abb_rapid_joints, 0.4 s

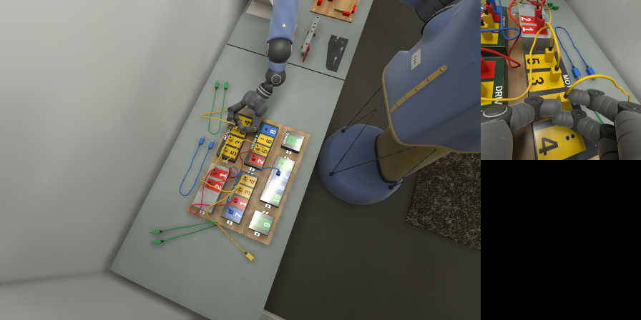R joints 109 26 -121 117 -27 -30 -155, 799 104 917, 58 49 -65, 75 -64 18, 0, tips 0 -11 158, 15 19 164, -15 -2 157. Torso joints 605. Base. Camera 724 614 2005, 5 -32 -95, -100 -1 -5
MoveAbsJ [108.7,26.1,-120.8,117.3,-26.8,-30.0,-154.6], vmax, fine, tool0;
g_MoveTo 0.0;
Set_thumb [0.0,-10.7,157.9];
Set_index [15.2,18.8,163.9];
Set_middle [-15.2,-1.8,156.8];
Set_torso [604.8];
Set_base [0.0,0.0,0.0];

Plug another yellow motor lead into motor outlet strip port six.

MoveAbsJ [107.9,25.8,-121.2,116.7,-26.7,-29.9,-154.9], vmax, fine, tool0;
Set_thumb [0.0,6.9,146.5];
Set_index [15.2,-5.6,150.3];
Set_middle [-15.2,-9.7,151.4];
Set_torso [603.8];
